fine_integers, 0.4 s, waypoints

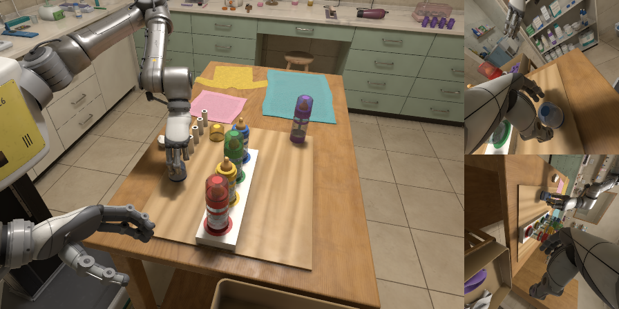R 624 -161 1054, 90 11 -42, -20 97 -16, 78, tips 11 4 134, 24 98 135, 6 98 135, -12 99 132. L 504 201 931, -1 0 -100, -39 92 0, 67, tips 12 -9 134, 25 -93 135, 6 -91 135, -11 -44 71. Base. Camera 858 -357 1499, -24 73 -64, 94 33 2
62400,-16062,105413,-3012,19851,-335,7832,1097,386,13356,2434,9842,13533,629,9835,13520,-1169,9863,13157,50409,20134,93109,6264,-30725,-25,6713,1174,-880,13393,2512,-9292,13548,643,-9133,13517,-1055,-4374,7105,0,0,0

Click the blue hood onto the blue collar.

62394,-16110,105430,-3013,19846,-334,7809,1101,325,13361,2438,9866,13533,623,9844,13570,-1164,9907,13164,50399,20139,90407,6216,-30800,27,5467,1308,-1487,13392,2511,-8500,13548,641,-8361,13520,-1061,-4377,7079,-3,26,1
